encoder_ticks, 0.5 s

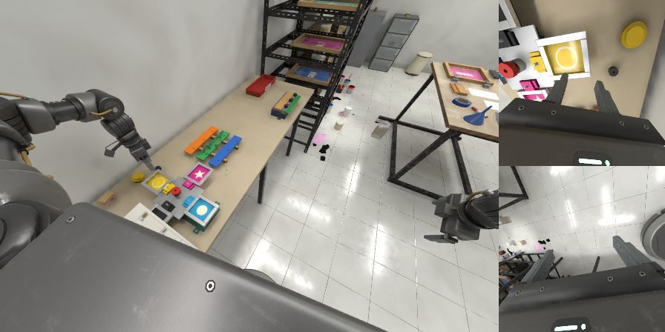R joints 103 63 -119 112 -65 -20 58, 505 -462 203, 31 -14 -94, -93 17 -33, 110. L joints 93 75 -115 84 -69 9 66, 408 604 150, -2 -10 -99, 54 83 -10, 50. Torso joints 888. Base. Head 20 52. Camera 121 26 727, 58 21 -78, 34 -94 0
3219,2761,688,3324,1311,1821,2704,110,3112,2905,742,3001,1262,2153,2798,50,888,0,0,2048,2276,2636

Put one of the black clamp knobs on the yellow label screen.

3219,2760,688,3323,1312,1821,2703,110,3089,2870,760,2907,1257,2161,3147,50,888,0,0,2048,2275,2636
